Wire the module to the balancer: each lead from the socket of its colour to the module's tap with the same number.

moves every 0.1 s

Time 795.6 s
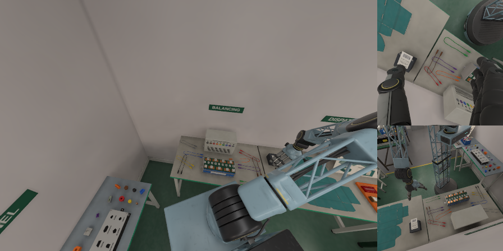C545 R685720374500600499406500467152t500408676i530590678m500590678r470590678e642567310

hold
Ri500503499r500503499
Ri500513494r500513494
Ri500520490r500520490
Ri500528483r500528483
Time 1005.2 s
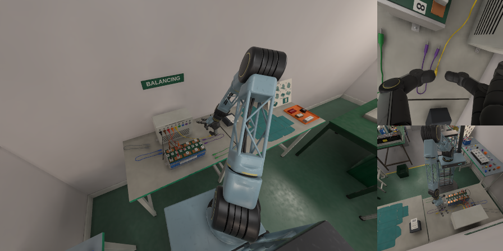C545 R545704438483597518441475576019t500478657i530623658m500520660r470622659e562541362

R509511512501509485500e446503513
R507511512502508486500e445506513
R506511512502508486500e444509513
R506511513502508486500e442512512
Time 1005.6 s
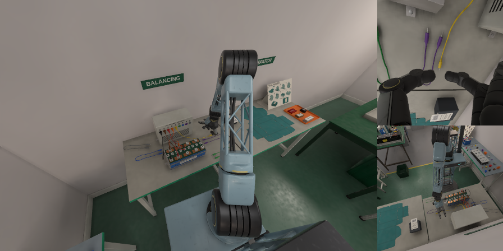C545 R549708443503598520447484583019t500478657i530623658m500520660r470622659e543543367

R505512514503508487500
R505514514503507487500
R505514514504507486500e435525511
R504517515504507486500
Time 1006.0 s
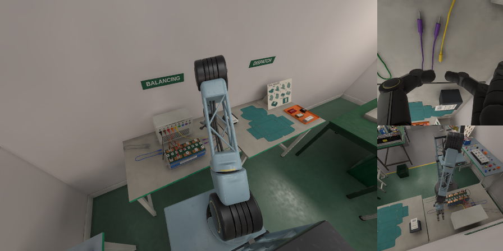C545 R553713448521595523454489588019t500478657i530623658m500520660r470622659e521550371

R504521514504507487500
R502521511503505490500
R500517507502503493500
R500509503
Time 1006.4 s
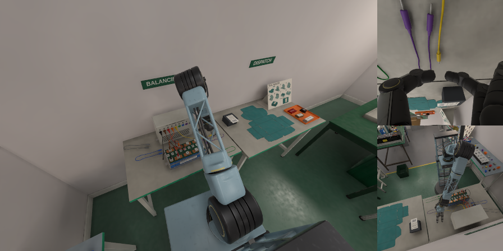C545 R554720452534591524459492591019t500478657i530623658m500520660r470622659e502563375

R500504501
hold
hold
R500508500
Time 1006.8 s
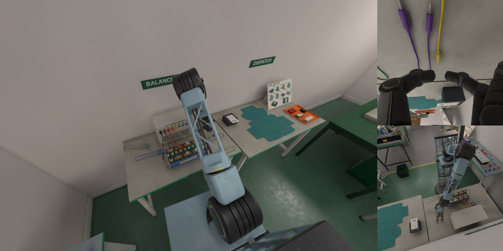C545 R554721452534591524459492591019t500478657i530623658m500520660r470622659e500564376

R500516500499499500500
R500525501499499501500
R499528502
R500527501500499501500
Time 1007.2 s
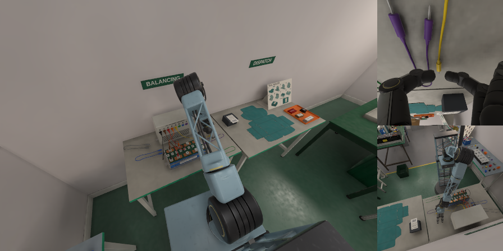C545 R553731453533591523458492590019t500478657i530623658m500520660r470622659e501571380

R499521500
R500513500
R500507500
R500503500
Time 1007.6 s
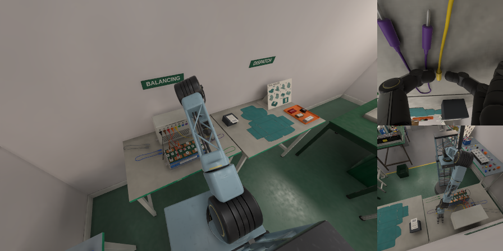C545 R554736453533592523457492590019t500478657i530623658m500520660r470622659e501575382

Rt500500501
hold
R500501500t500499501
hold
Rt500503500m500496500r500503497
Rt500505500m500495500
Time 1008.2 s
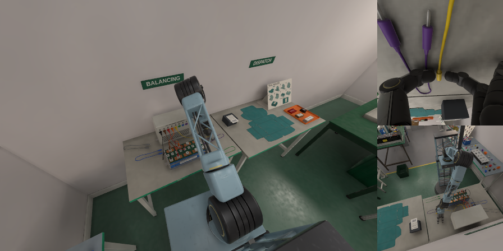C545 R554736453533592523457492590016t500479658i530623658m500518660r470622660e501575382

Rm500495500
Rt500504500m500495500r500503497
Rt500504500m500495500
Rt500504500m500495500
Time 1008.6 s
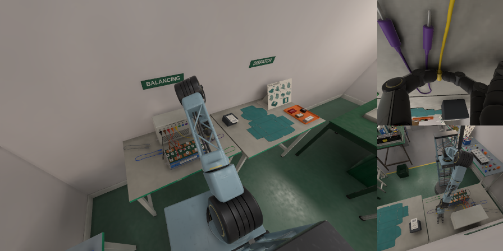C545 R554736453533592523457492590007t500482658i530623658m500512660r470621660e501575382

Rt500504500m500495500
Rt500503498i500501499m500494497r500503497
Rt500503498i500499500r500502498
Rt500504498i500499501m500494497r500501499
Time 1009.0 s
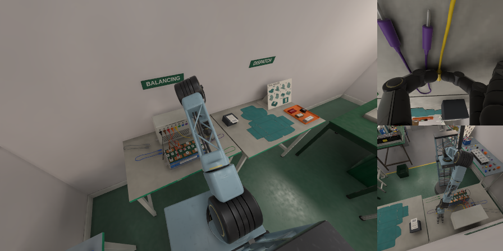C545 R554736453533592523457492590005t500483658i530621660m500511661r470620661e501575382

Ri500499501m500493497r500501499
Rt500505498i500500499m500492496r500501499
Rt500505497i500499501r500501499
R500500500t500506497m500491495r500501499
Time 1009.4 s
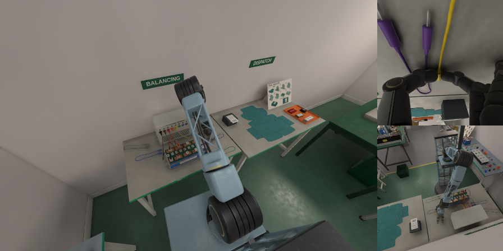C545 R554736453533592523457492590005t500483658i530620661m500511661r470617663e501575382

R500496500i500495504m500490495r500501499
R500489500t500507497i500498502m500489494
R498478497500501501500t500507496i500498501r500501499
R495468493499502503500t500508496i500497502m500488493r500500499
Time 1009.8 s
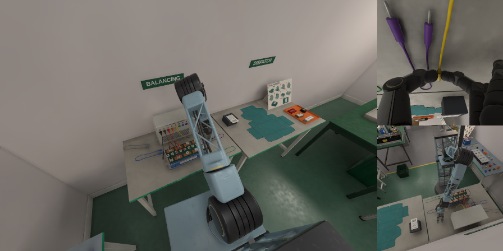C545 R553730452532592523458492590004t500483658i530617664m500511661r470614666e502572380

R489457487498503506500i500494504m500487492r500499501
R484451480497505509500t500509495i500492505m500486492r500499501
R479449474497507511500i500492505m500486491e524446468
R476450469496509514500i500493505m500485491e526448465
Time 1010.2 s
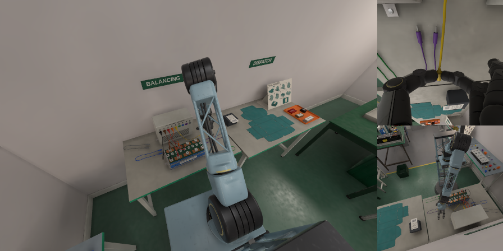C545 R546711443522596519466490593004t500484658i530608669m500511661r470612667e510552370

R472453466496509517500t500510494i500495503m500484490r500501499
R472455464496510519500i500498501
R473459463496510520500t500511493m500483489r500502498e542458464
R471463463495509522500i500502499m500482488e538465465
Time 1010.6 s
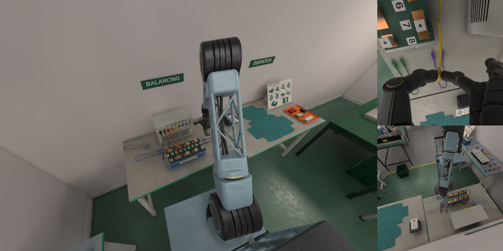C545 R534694429500599513482487597004t500484658i530605671m500511661r470609669e524533355

R471468462495509523500t500512493i500501499m500481488e537471468
R472472462496509524500e534477471
R473477463497509525500i500499500m500480487r500505496e526482477
R474483466497508526500t500513492m500479486r500505497e523489484
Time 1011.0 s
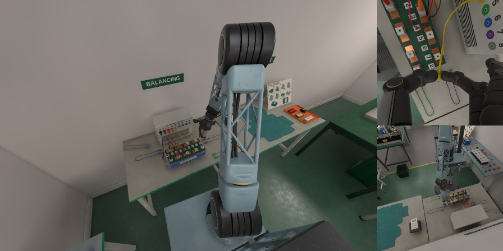C545 R522684414470595511498488599004t500484658i530605671m500511661r470609670e535523343

R475488468497508526500
R477493468497507526500t500514491i500499501m500478485r500504497
R477495467497507526500
R477499468497506527500t500515491i500498502m500477484r500499501
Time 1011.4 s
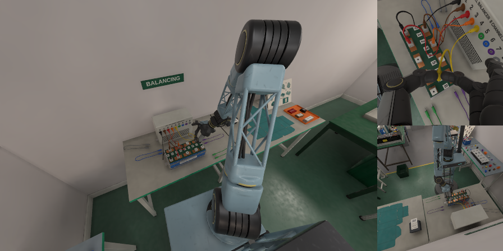C545 R511680401441580513511493599004t500484658i530604671m500511661r470613667e547522340

R477503470498506527500i500497502m500476484r500497502
R479508471498505527500
R480513473498504526500t500516489i500497501m500475482r500498501
R482517476498504523500m500474481r500498501e544543540
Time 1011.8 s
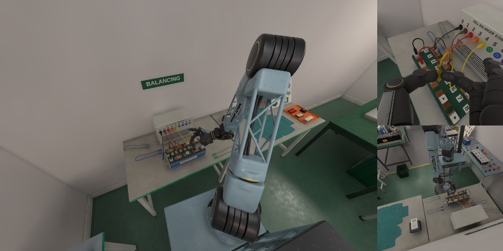C545 R502683390418556516519500598004t500484659i530601673m500511661r470609669e561530350

R485520481499503519500t500517489i500498501r500497502
R491521486499502513500i500498501m500473480r500495503
R495521492499501508500
R497517497t500517488i500497501
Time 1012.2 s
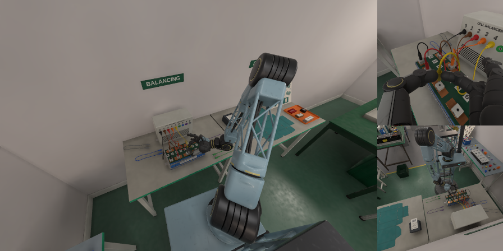C545 R499691385411542517521504598004t500484659i530599674m500511661r470605672e574546363

R499512499t500514490i500495502m500477484r500495502
Rt500511493i500493503m500482489r500493503
R500502500500500500500t500509494i500495502m500485490r500494503
Ri500498501r500494503
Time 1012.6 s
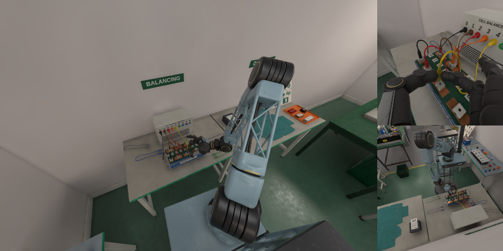C545 R499693385411542517521504598004t500484658i530593677m500511661r470598675e575550365

Ri500501500r500495502
hold
R499503500501500501500
R499508501503500502500
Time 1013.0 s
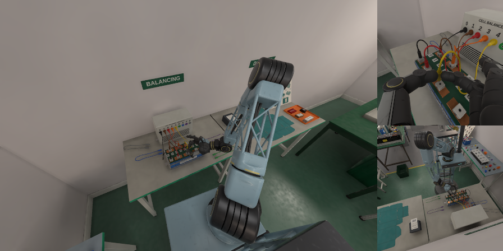C545 R498693385410541518521504598004t500484658i530594677m500511661r470594677e575551366

R499512502503500503500
R500513502502500503500
R500511501
R500509500501500500500
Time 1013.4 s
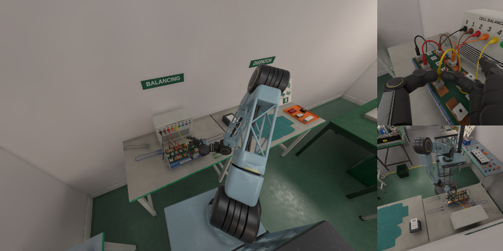C545 R498698386409537519521502598004t500484658i530594677m500511661r470594677e579558370

R500505500
hold
R500501500t500511493i500501500m500482488r500501500
Rt500513492m500479486
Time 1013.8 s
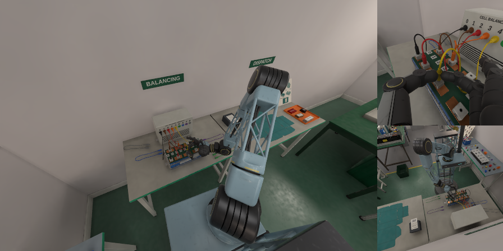C545 R498699386409537519521501598004t500484658i530595676m500511661r470594676e579559371

Rt500515491m500476484
Rt500517489m500474481
Rt500519488m500472479
R500502500t500519487m500470478
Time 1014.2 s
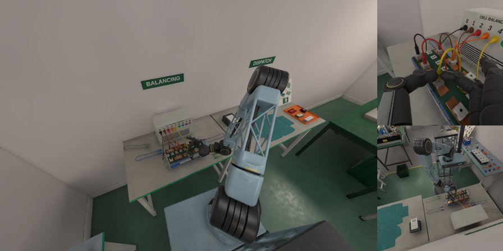C545 R498699386409538519521501598004t500484659i530595676m500511661r470595676e579559371

R500504500
R499507500i500499500
R499508500
R499508500t500519488m500472480r500499500
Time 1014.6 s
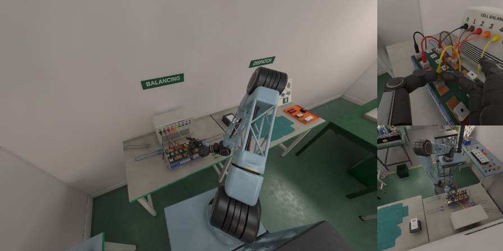C545 R498701386409537519521500598004t500484659i530594677m500511661r470595676e579561372

R499509500t500521486m500469477
R499509500
R499508500
hold
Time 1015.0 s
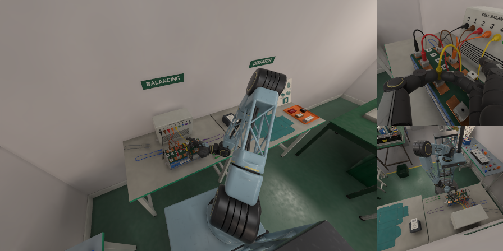C545 R498702386409537520521498598004t500484659i530594677m500511661r470594676e580563374

hold
hold
hold
R500502501i500501499m500470477r500501500
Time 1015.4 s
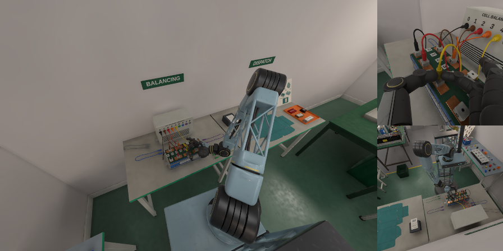C545 R498702386409537520521497598004t500484659i530594677m500511661r470594676e580563374

R500500501t500514491i500510495m500478485r500509496
Rt500503496i500517491m500495494r500520489
Rt500496499i500525484m500506499r500521487
Ri500516489m500508499r500518488
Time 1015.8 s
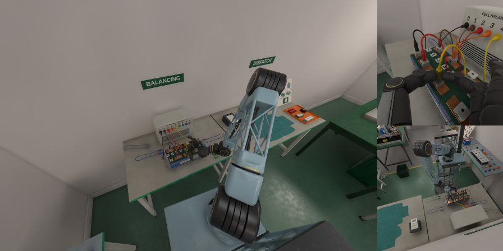C545 R498702386409538519521500598007t500482658i530614665m500512659r470612667e580562373

R500500500t500496500i500514490m500509501r500519485
R498498499498500500500m500504501r500516487
R496497500497500498500t500499500i500505496m500501500r500512489
R496496501497501497500
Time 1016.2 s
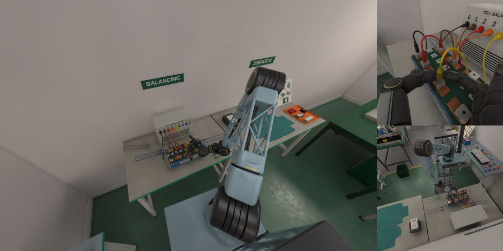C545 R497702386410539518521502598016t500480658i530623658m500519660r470626656e578561373

R497496501497501497500r500505495
Ri500502498
R500499500
R500500500r500501499
hold
